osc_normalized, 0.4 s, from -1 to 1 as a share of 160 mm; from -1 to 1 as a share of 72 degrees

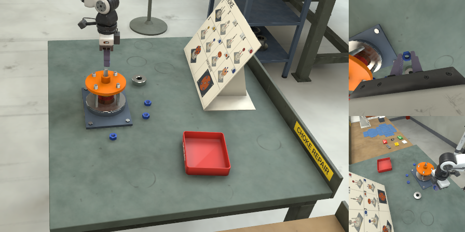R 727 31 84, 0 0 -100, 34 94 0, 21. Base. Camera 327 -1217 896, 38 68 -62, 90 -42 10

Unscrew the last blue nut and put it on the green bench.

[0.029, 0.035, -0.359, 0.002, 0.002, -0.270, 0.99, 0.000, 0.000, 0.000]
